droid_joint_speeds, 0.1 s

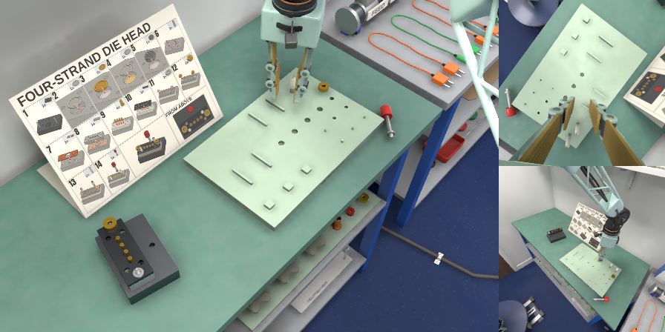R joints 23 52 79 1 48 36, 877 -364 118, 0 1 -100, 87 50 1, 40. Torso joints 148. Camera 294 377 1041, 42 -44 -79, -72 -69 0

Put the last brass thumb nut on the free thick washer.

[0.24, 0.15, -0.33, 0.01, 0.18, -0.95, 0.77, 0.000]
